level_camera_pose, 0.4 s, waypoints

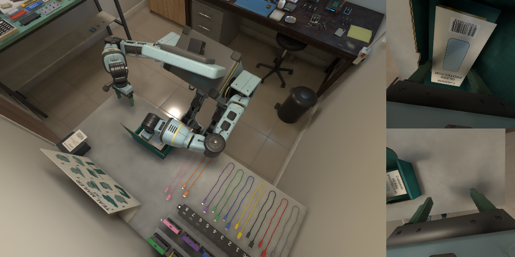R -395 897 621, -11 98 -18, -83 1 56, 90. L -243 974 436, -20 97 13, -56 -1 -83, 85. Base. Camera 1883, -1 90 44, 100 1 0
R401724405489598482417501556090 L439744359480597513444499417085 B500500500

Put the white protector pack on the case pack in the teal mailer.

L439748359479597513444499417100
